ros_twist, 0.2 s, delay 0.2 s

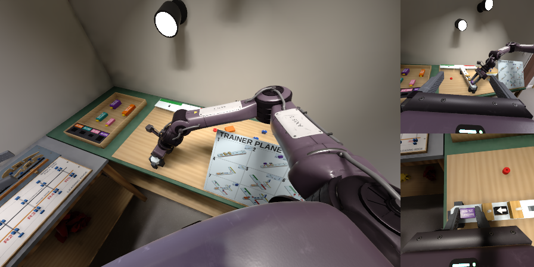R 531 52 90, 36 43 -83, 77 -64 0, 36. L 449 398 328, 48 -88 -7, -87 -48 10, 110. Base. Head -20 50. Camera 127 -24 657, 60 -22 -77, -35 -94 0

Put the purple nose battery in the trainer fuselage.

right_twist: {linear: {x: -0.003, y: -0.003, z: -0.011}, angular: {x: 0.00, y: 0.00, z: 0.00}}
right_gripper: {position: 0.026}
left_twist: {linear: {x: 0.000, y: 0.000, z: 0.000}, angular: {x: 0.00, y: 0.00, z: 0.00}}
left_gripper: {position: 0.110}
cmd_vel: {linear: {x: 0.000, y: 0.000}, angular: {z: 0.00}}
head: {pan: 0.00, tilt: 0.00}
